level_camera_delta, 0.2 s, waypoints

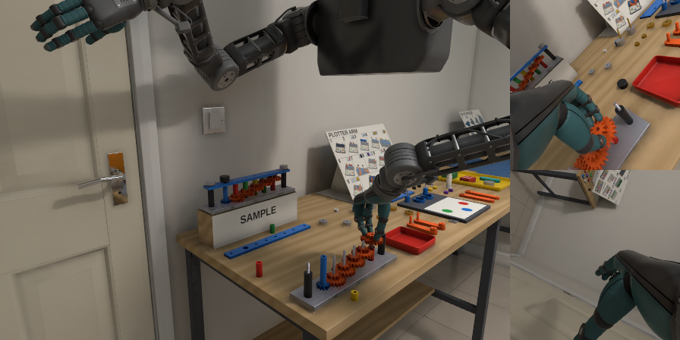R -322 -84 662, -87 44 21, -16 15 -98, 96, tips 15 -12 123, 21 106 124, 4 106 125, -13 107 122. L 285 363 827, 0 100 0, 33 0 -95, 21, tips 15 -28 125, 24 -65 126, 6 -63 125, -10 -42 57. Base. Camera 451, 0 23 97, 100 2 0

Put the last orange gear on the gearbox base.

R500500500 L500513501500500500485t501493498i499505499m500502499r500500500 B500500500
